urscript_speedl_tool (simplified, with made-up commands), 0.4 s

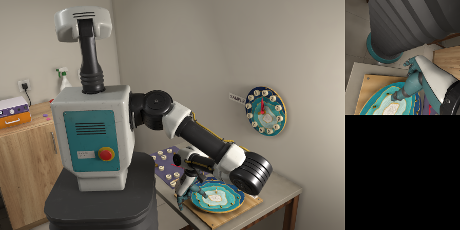R 51 854 1055, 39 91 16, -90 41 -14, 66, tips 15 -9 124, 15 101 125, 6 44 74, -10 40 66, -21 39 60. Base. Camera 1729, -1 41 91, 100 4 0

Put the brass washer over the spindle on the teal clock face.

speedl(in_tool([-0.045, 0.003, -0.020, -0.25, 0.22, -0.09]), a=5)
rq_move(171)
set_thumb([0.003, 0.032, -0.043])
set_index([0.003, -0.033, -0.038])
set_middle([0.000, 0.000, 0.000])
set_ring([0.000, 0.000, 0.000])
set_little([0.000, 0.000, 0.000])
set_base([0.000, 0.000, 0.000])
